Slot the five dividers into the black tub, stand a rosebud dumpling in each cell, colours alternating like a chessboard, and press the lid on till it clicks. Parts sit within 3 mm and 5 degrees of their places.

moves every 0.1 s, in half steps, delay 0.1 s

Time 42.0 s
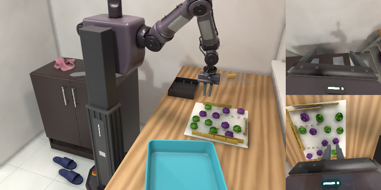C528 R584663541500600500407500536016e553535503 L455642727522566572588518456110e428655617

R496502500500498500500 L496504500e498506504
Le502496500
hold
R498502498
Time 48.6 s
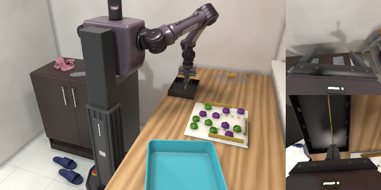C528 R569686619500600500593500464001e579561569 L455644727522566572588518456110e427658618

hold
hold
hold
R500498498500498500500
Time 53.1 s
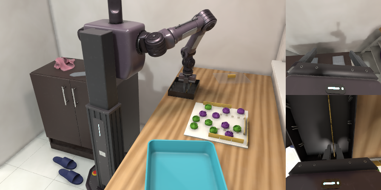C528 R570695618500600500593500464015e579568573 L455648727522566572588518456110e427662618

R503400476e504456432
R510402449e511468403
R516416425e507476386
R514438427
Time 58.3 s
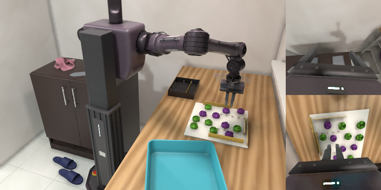C528 R607664519500600500407500536015e549570481 L455648727522566572588518456110e428662618

hold
R500502496
R516514480
R535530462
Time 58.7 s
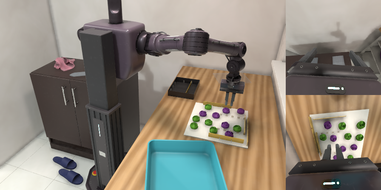C528 R607665518500600500407500536015e549570481 L455648727522566572588518456110e428662618

R555548440
R571560425
R573568424
R564568431500500498500
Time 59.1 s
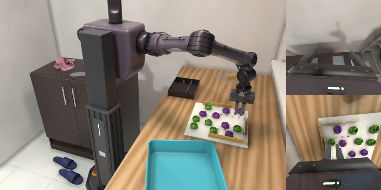C528 R619675506499600500407499536015e556573485 L455648727522566572588518456110e428662618

R541562454
R517552478
R503528492
hold
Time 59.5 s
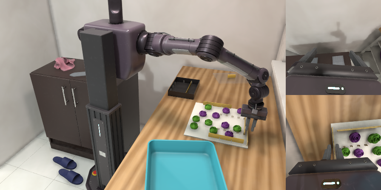C528 R630689496499600500406499535015e566579492 L456648727522566572588518456110e428662618

hold
hold
R498500500
hold
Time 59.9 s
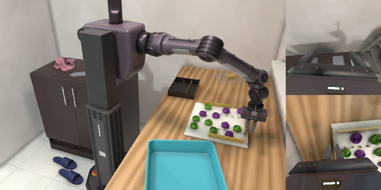C528 R630690495500600500407500536015e566580492 L455648727522566572588518456110e428662618

hold
hold
R496508504
R495518508500502500500
R495524506
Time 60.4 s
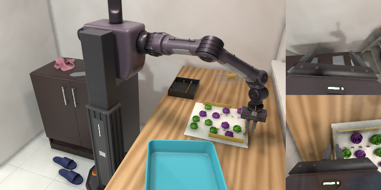C528 R630691496500600500407500536015e566580492 L455648727522566572588518456110e428662618

R496524500
R498522500
R498518500
R498510500
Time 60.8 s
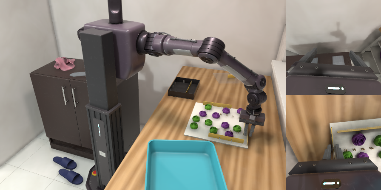C528 R629697497500600500407500536015e568582494 L455648727522566572588518456110e428662618

hold
hold
R498498500500500498485
hold
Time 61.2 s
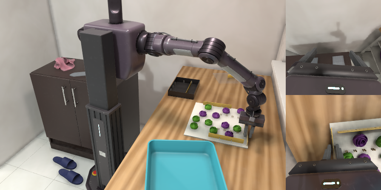C528 R629699497500600500407500536015e569583494 L455648727522566572588518456110e428662618

hold
hold
hold
hold
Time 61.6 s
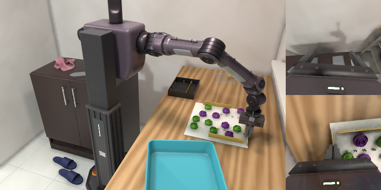C528 R629699497501600500407500536002e569583494 L455648727522566572588518456110e428662618

hold
hold
R498470500
R496442504e480484482
R484426518e471478475
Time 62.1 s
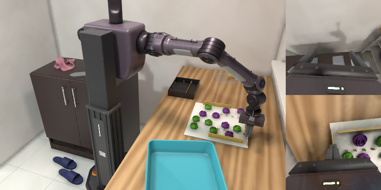C528 R630696497501600500407500536001e568582493 L455648727522566572588518456110e428662618

R473426543e470476477
R458452572e476486481
R445484598
R439498610
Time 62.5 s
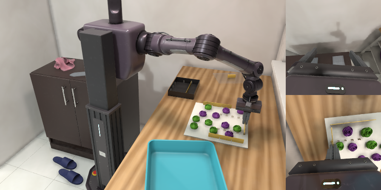C528 R624683506501600500407501536001e561577487 L455648727522566572588518456110e428662618

R438500608
R438500608
R437500610
R439500610
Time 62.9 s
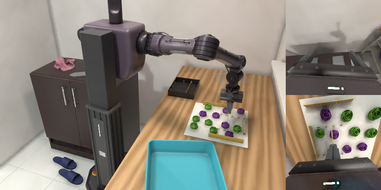C528 R611683531501600500407501536001e561578488 L455648727522566572588518456110e428662618

R438500608
R438500608
R438500608
R438498608
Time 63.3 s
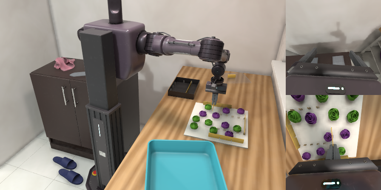C528 R599683552501600500407501536001e569582495 L455648727522566572588518456110e428662618

R440498608
R440500608
R438500608
R438498608e539542603
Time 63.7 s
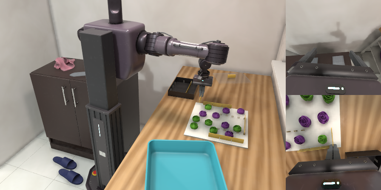C528 R584683580501600500407501536001e580592510 L455648727522566572588518456110e427662618

R437498610502500502500e531530618
R437500610e522518623
R438500608e513496630
R438498604e503476633
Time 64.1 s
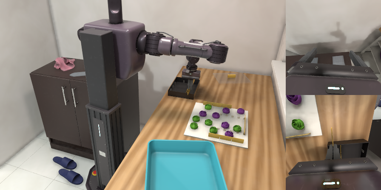C528 R571683604500600500407500536001e587599535 L455648727522566572588518456110e427662618

R445498596e492466626
R460512570e487472593
R475522539e487488561
R488514515e493498529
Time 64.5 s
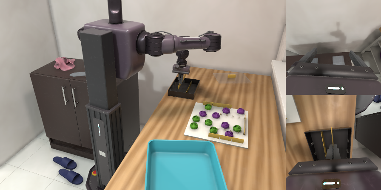C528 R559685625500600500407500536001e586592561 L455648727522566572588518456110e427663618

R498504502
R500500496
hold
hold
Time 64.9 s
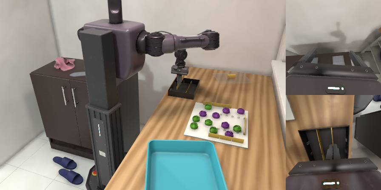C528 R558687627500600500407500536001e585592564 L455648727522566572588518456110e427662618

hold
R498498498500500498500
hold
hold
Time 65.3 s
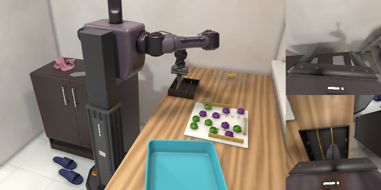C528 R558687627500600501407500536001e585592564 L455648727522566572588518456110e427662618

hold
hold
hold
R500500498
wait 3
R498502502502500498500
R500508504504500498500
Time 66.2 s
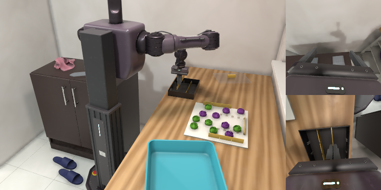C528 R558687627500600501407500536001e585592564 L455648727522566572588518456110e427662618

R500512502504500498500
R498514500504500498500
R496510496
R497504494
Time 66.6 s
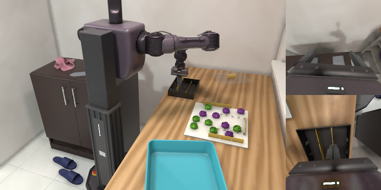C528 R558690628502600503407500536001e585593563 L455648727522566572588518456110e427662618

R497508494498500502500
R496514496496500502500
R496520496496500502500
R499526494496500502500
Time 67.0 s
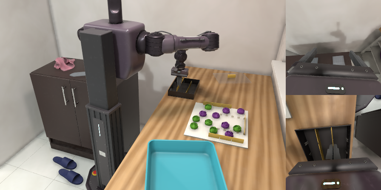C528 R558691628501600502407500536001e585594564 L455648727522566572588518456110e427662618

R498526496
R498524498
R498522498
R498518498
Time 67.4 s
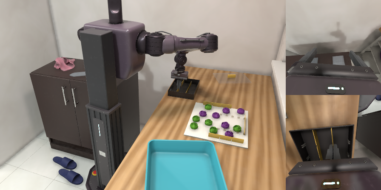C528 R558697628500600500407500536001e584596566 L455648727522566572588518456110e427662618

R498514498
R500510498
hold
hold
